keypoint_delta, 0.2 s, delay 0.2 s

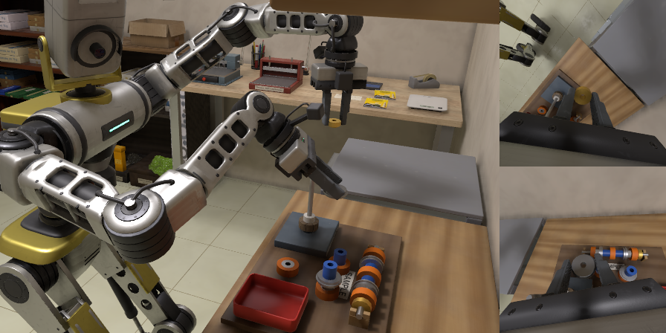R 168 379 759, 76 64 -8, -10 0 -100, 44. L 196 319 971, 0 100 0, 99 0 14, 29. Base. Camera 554, 1 41 91, 100 -2 0

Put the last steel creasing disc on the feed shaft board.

R513574469499500490501500510 L500500500471500496528499504 B500500500
